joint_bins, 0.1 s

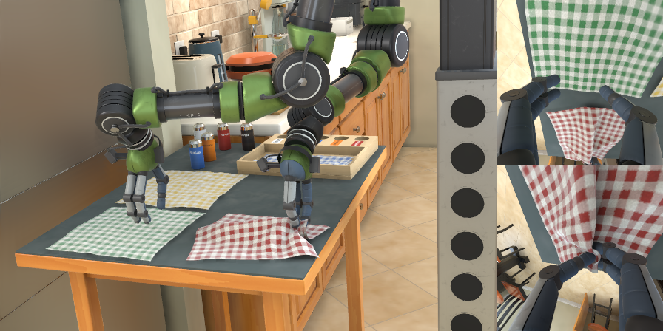R joints -73 0 81 33 -24 142, 192 280 41, 1 36 -93, -4 -93 -36, 0, tips 0 13 137, 12 20 145, -12 21 145. L joints 21 8 83 37 -105 73, 485 310 68, 0 1 -100, -3 -100 -1, 59, tips 0 38 146, 12 -37 146, -12 -37 146. Torso joints 807. Base. Camera -188 1393 525, 37 -88 -29, -93 -36 -9

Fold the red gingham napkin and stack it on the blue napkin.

128 128 128 128 128 128 0 128 128 128 128 128 128 128 128 128 129 120 137 128 128 128 119 128 128 128 128 128 128 128 128 128 128 128 128 128
